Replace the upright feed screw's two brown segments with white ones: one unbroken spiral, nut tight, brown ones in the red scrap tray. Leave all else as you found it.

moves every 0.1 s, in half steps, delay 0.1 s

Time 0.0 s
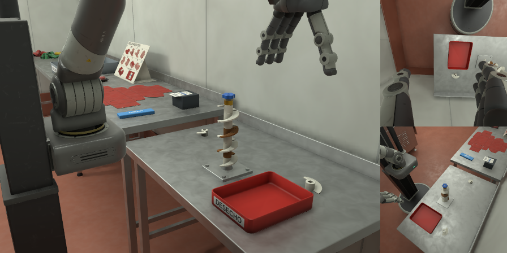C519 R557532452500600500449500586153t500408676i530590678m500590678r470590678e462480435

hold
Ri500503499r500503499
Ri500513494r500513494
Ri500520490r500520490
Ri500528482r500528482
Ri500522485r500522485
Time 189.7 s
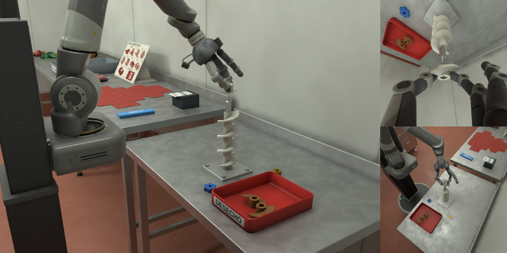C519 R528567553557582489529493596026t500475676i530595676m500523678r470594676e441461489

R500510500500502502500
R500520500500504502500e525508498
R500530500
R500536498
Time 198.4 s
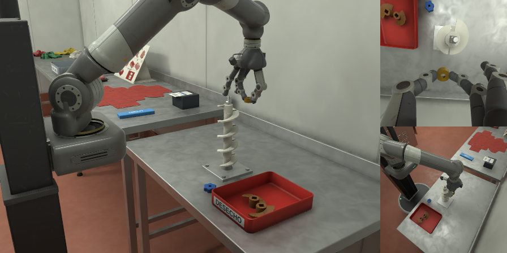C519 R547578562498600503441496580024t500474675i530594676m500521677r470594676e490489484

R430450473500474502500
R436470464500478502500
R451488467500486502500
R468496476500492502500
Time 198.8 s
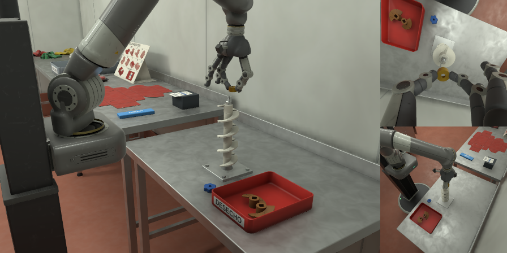C519 R532569556498600503427497568024t500474675i530594676m500521678r470594676e478478477

R484500487500496502500
R495502495
hold
R500500500500500502500
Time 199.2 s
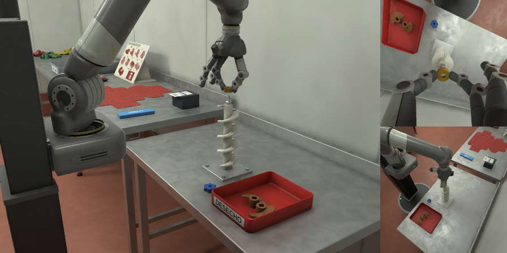C519 R528569553497600503425496566024t500474675i530594676m500521678r470594676e474475474

hold
hold
R500508498
R501520496500500498500
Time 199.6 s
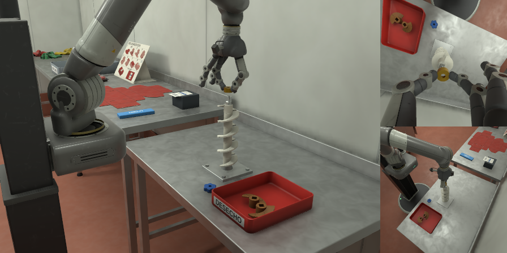C519 R529569553497600502425496566024t500474675i530594676m500521678r470594676e474476474

R500530498
R500532498
R500530500
R500528500
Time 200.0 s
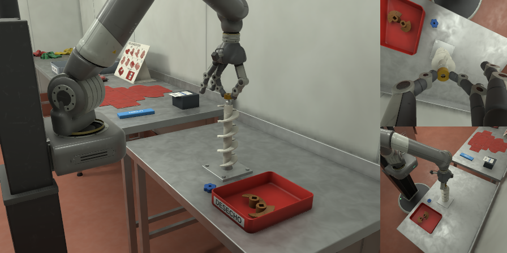C519 R529575553497600502425496566024t500474675i530594676m500521678r470594676e476477474

R500522500
R500514500
hold
hold
